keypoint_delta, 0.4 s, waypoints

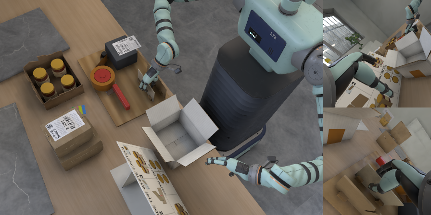R 45 1216 756, 1 100 0, -79 0 -61, 19, tips 13 23 104, 18 55 105, 4 54 105. L 286 1046 344, -40 91 15, 85 42 -32, 81, tips 13 10 103, 18 -89 104, 3 -89 105. Base. Camera 1282, 7 88 48, 100 -8 0

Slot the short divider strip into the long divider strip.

R500500500491500493509500507t500504500i500494500m500494500 L500500500t500500500i500500500 B500500500
